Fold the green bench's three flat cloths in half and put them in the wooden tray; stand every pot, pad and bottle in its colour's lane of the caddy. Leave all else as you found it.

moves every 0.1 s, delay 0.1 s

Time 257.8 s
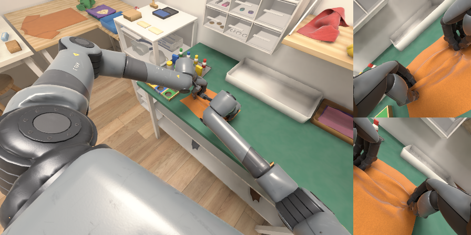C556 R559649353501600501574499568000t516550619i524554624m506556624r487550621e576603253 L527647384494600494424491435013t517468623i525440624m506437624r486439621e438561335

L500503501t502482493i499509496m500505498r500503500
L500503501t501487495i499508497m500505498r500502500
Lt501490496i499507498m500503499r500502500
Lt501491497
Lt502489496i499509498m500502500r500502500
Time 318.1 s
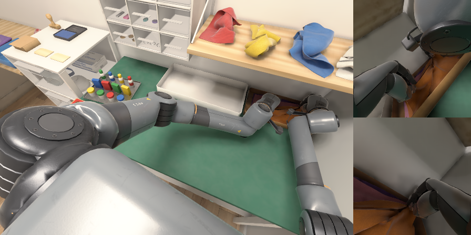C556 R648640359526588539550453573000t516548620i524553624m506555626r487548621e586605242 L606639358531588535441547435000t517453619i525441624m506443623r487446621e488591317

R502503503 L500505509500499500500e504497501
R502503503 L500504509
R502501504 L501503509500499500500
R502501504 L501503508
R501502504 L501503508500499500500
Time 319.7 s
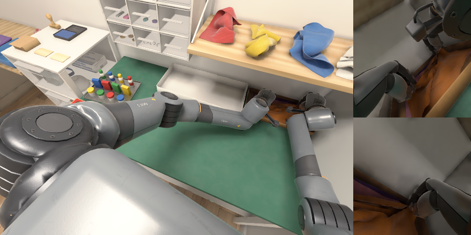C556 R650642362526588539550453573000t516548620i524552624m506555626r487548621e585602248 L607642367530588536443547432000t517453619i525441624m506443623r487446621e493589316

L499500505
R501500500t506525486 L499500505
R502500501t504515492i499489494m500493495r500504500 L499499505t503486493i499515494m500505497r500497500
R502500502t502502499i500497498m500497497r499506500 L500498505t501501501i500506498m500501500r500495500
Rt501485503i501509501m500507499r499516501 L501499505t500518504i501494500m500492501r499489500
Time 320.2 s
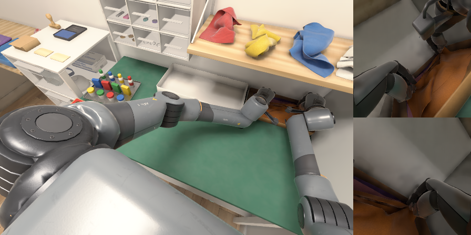C556 R650643363527588539550453573000t516548620i524553624m506556626r487550621e585601249 L607642370530588536444547432000t517453620i525440624m506442623r487445621e494589316

R501500501500501500500t501487504i500504501m500502499r499507500 L501499505t499515504i500498500m500497501r500495500
Rt501482504i501508501m500507500r499508499 L502498504t499519503i501492501m500492501r499492500
Rt500493501i500503500m500503500r500502499 L502498504t500506501i500498501m500498501r500498500
R500499500t500492500i501508500m500507500r499507500 L501499504t500505500i500496500m500496500r500496500
Rm500506500r499506500 L502499504t500501500
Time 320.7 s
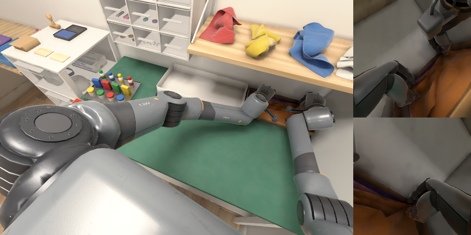C556 R651643363527588538550453572015t517530624i525562625m506562625r486562621e585601249 L607642373530588536444547432021t517472624i525435625m506435625r486435621e495588315

Rt500496500 L502500505
R500500501i500502500 L502500505
L501500505
L502500504
L502500505
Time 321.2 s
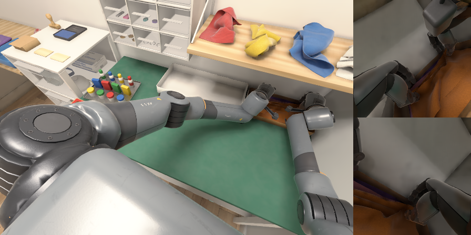C556 R651643363527588538550453572025t517526624i525568625m506568625r486568621e585601250 L608642375530588536444547432024t517474624i525433625m506433625r486433621e498587314

R500499500 L502499505
L501499505
L501500505
L502500504
R500499500 L502499504
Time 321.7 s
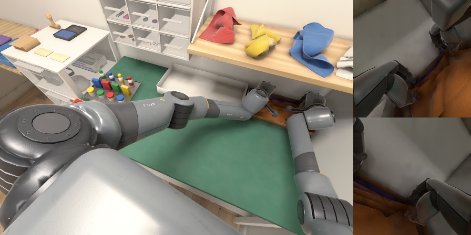C556 R651643364527588538550453572025t517526624i525568625m506568625r486568621e585601250 L609642378530588536444547432024t517474624i525433625m506433625r486433621e501586312

hold
hold
L500500500
hold
hold
hold
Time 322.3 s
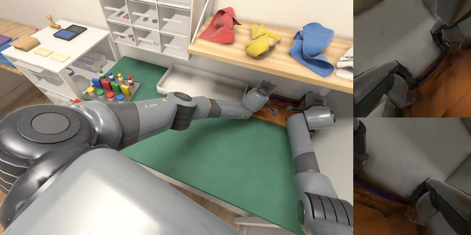C556 R651643364527588538550453572025t517526624i525568625m506568625r486568621e585601250 L610641379530588536444547432024t517474624i525433625m506433625r486433621e502585312

hold
R499496500t500499500i500501500m500501500r500501500 L500496500t500501500i500499500m500499500r500499500
R498491499t500498500i500502500m500502500r500502500 L499490500t500502500i500498500m500498500r500498500
R497486497t500497500i500503500m500503500r500503500 L498485500t500504500i500496500m500496500r500496500
R496483494m500502500 L497482499t500502500i500498500m500498500r500498500
R495482491501499500500t500496500i500503500m500503500r500503500 L496481497t500504500i500496500m500496500r500496500e486495515
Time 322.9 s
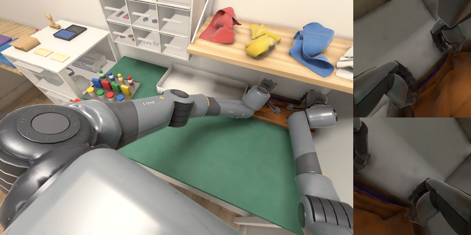C556 R650638363527588538551453572030t517524624i526570625m506570625r485570621e586602246 L609637379530588536444547432030t517476624i526430625m506430625r485430621e498585316

R493483489t500498500m500502500 L495483494t500502500i500499500m500498500r500498500e485495514
R492485485t500496500i500504500m500503500r500504500 L492485488501500499500t500504500i500496500m500496500r500496500e481499513
R490486482501500499500t500498500i500502500r500502500 L490486483t500502500i500499500m500499500r500499500
R490489480t500496500i500503500m500503500r500503500 L488489480501499499500t500504500i500496500m500496500r500496500
R491491480501500499500t500498500 L488491479501499499500t500502500i500498500m500498500r500498500
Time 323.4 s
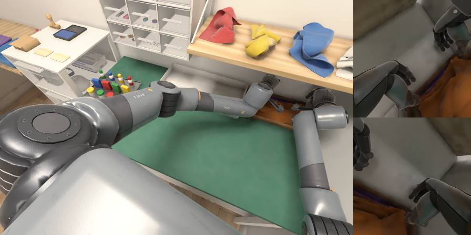C556 R646630355528587540549451572038t517520624i526574625m506574625r485574621e586608235 L605628373531587537445549432037t516480624i526427625m506426625r485426621e488585323

R492495484t500497500i500502500m500503500r500502500e499508481 L490495482501499499500t500503500i500497500m500497500r500497500
R494497489501500500500e500505486 L493497488
R497499495i500501500m500501500r500501500 L496499494
hold
R500500500
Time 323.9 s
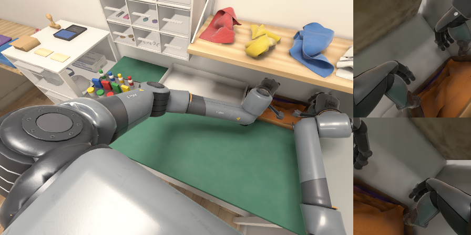C556 R643627349528586542549450571044t517517624i526577625m506577625r485577621e586611229 L601626366532586539446550432043t516483624i526423625m506423625r485423621e483587324

hold
hold
hold
B496500500
B484500500
B469500500
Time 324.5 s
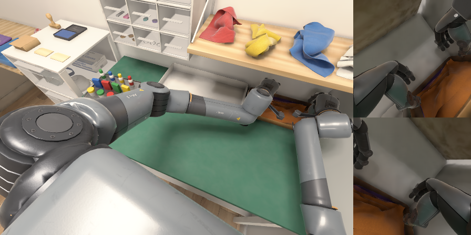C557 R642628348528587541549450572044t516517624i526577625m506577625r485577621e585611228 L601627365531587538446549432044t516483624i526423625m506423625r485423621e482586322

B456500500
B449500500
B447500500
B452500500
B463500501
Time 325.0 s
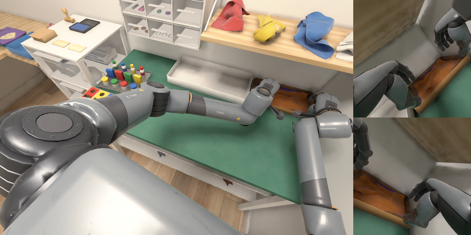C556 R643627349528586542549450571044t516517624i526577625m506577625r485577621e586611230 L602625366532586539446550432044t516483624i526423625m506423625r485423621e484587324

B478500501
B492500502
B498500508
B496500520
L499500501 B492500533
